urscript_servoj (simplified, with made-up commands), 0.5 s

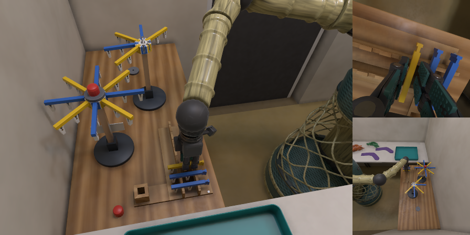R joints 103 23 66 80 106 74 -116, 864 -50 792, 0 0 -100, 20 98 0, 21. Torso joints 504. Base. Camera 1056 314 1497, -24 -60 -76, -93 37 0
servoj([1.8010, 0.4019, 1.1441, 1.3994, 1.8468, 1.2851, -2.0271])
rq_move(206)
set_torso([0.504])
set_base([0.000, 0.000, 0.0000])

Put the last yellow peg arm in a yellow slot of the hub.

servoj([1.7924, 0.3997, 1.1415, 1.3959, 1.8427, 1.2772, -2.0272])
rq_move(254)
set_base([0.000, 0.000, -0.0002])
